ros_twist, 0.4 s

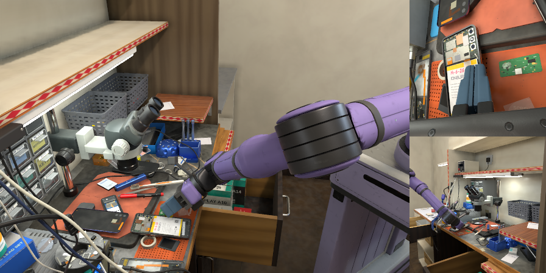R 795 -462 40, 80 -22 -55, -50 -76 -42, 0. Camera 1083 171 646, -48 -73 -48, -83 55 -1

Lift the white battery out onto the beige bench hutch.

twist: {linear: {x: -0.004, y: -0.004, z: 0.007}, angular: {x: 0.14, y: -0.11, z: 0.03}}
gripper: {position: 0.000}
